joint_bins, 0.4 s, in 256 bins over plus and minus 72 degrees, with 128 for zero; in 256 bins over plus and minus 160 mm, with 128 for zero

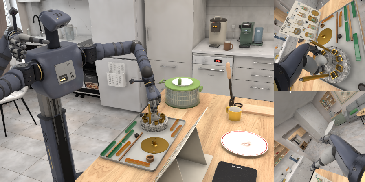R joints 86 64 -28 119 39 -95 124, 517 -381 647, 95 29 -13, 30 -95 5, 96, tips 15 -12 123, 21 106 124, 4 106 125, -13 107 122, -28 104 102. L joints 87 69 -103 110 73 -38 2, 527 278 112, 10 10 -99, -73 68 0, 38, tips 15 -19 124, 24 -72 125, 6 -73 125, -10 -43 56, -22 -42 50. Torso joints 793. Camera 1409 -892 866, -60 70 -40, 77 63 -6

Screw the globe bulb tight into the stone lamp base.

128 128 128 128 128 128 128 255 128 128 128 128 128 128 128 128 128 128 128 128 128 128 128 121 123 135 139 83 101 206 125 128 136 128 128 122 128 128 122 128 128 128 128 128 128 128 128
